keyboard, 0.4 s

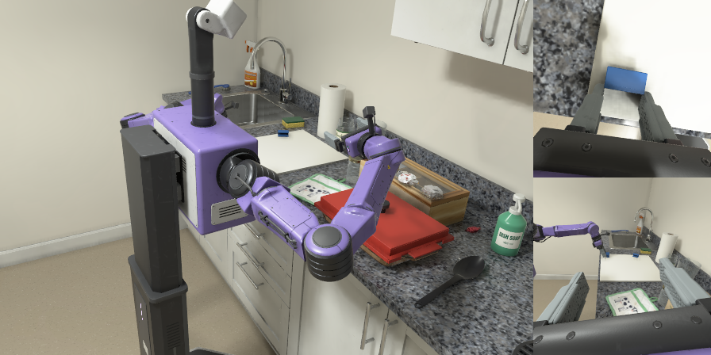R 230 481 1271, -34 7 94, 89 -29 35, 94. L -124 792 1920, 37 90 21, 48 0 -88, 47. Base. Camera 823, 1 45 89, 100 -3 0

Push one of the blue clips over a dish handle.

L> d17 r41 s20 e2 x10
